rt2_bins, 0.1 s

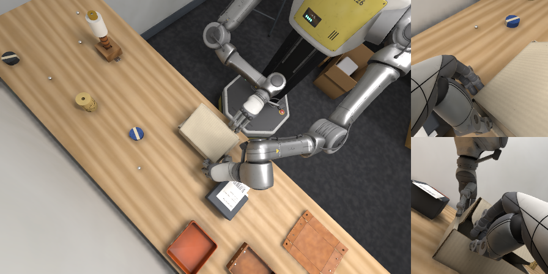R 579 43 85, 65 0 -76, 76 -1 65, 6, tips 17 40 134, 25 62 136, 7 62 136, -11 62 132. L 729 74 74, -41 -27 -87, -87 41 28, 51, tips 13 -17 134, 25 -85 135, 7 -85 135, -11 -85 131. Base. Camera 923 58 825, -29 -10 -95, -69 71 14

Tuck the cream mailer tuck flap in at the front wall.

0 132 128 128 129 132 128 236 128 128 128 128 128 128 128 128 128 128 128 128 128 128 128 128 128 128 165 128 128 128 128 128 128 128 128 128 128 128 128 128 128 128
